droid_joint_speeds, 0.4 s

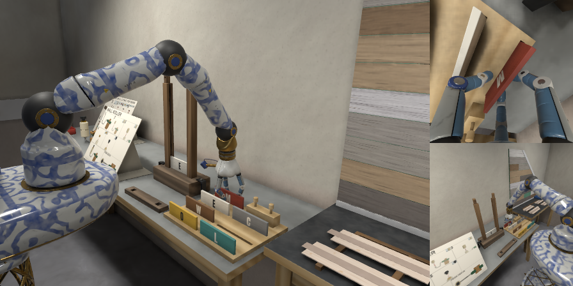R joints 20 60 12 84 -18 32 3, 602 -108 3, 9 0 -100, 99 -3 9, 35, tips 0 -25 147, 21 13 146, -22 13 147. Torso joints 591. Base. Camera -173 -824 497, 67 69 -27, 72 -70 2

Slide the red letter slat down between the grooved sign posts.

[0.00, 0.00, 0.00, 0.00, 0.00, 0.00, 0.00, 0.86, 0.000, 0.050, -0.003, -0.007, -0.002, 0.000, 0.005, -0.002, 0.000, 0.000, 0.000, 0.000, 0.000]
